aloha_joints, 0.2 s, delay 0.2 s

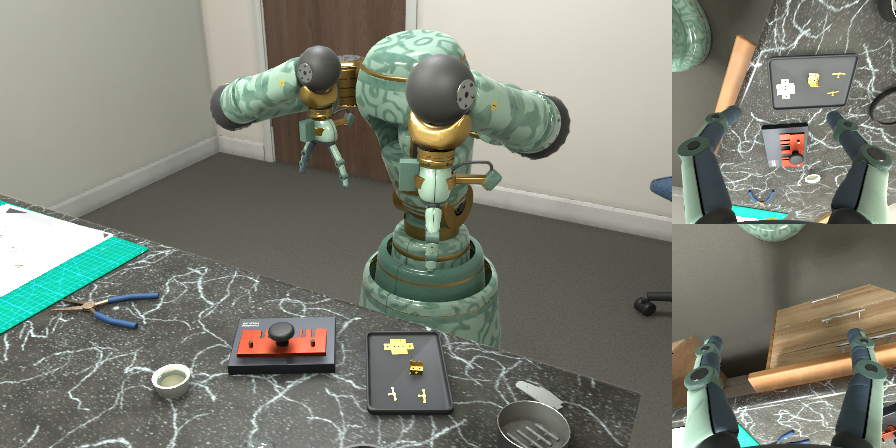R joints 102 11 -66 106 95 -113 6, 356 37 79, 0 0 -100, 0 100 0, 83, tips 0 -50 96, 0 49 97. L joints 119 48 -79 51 83 -110 -140, 515 369 130, 5 1 -100, 79 61 5, 60, tips 0 36 96, 0 -35 97. Torso joints 150. Camera 999 718 457, -63 -64 -45, -70 71 -3
[2.073, 0.838, -1.384, 0.898, 1.449, -1.928, -2.440, 0.72, 0.000, 0.036, 0.096, 0.000, -0.035, 0.097, 1.781, 0.190, -1.157, 1.854, 1.663, -1.971, 0.106, 1.00, 0.000, -0.050, 0.096, 0.000, 0.049, 0.097, 0.150]

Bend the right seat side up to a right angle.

done
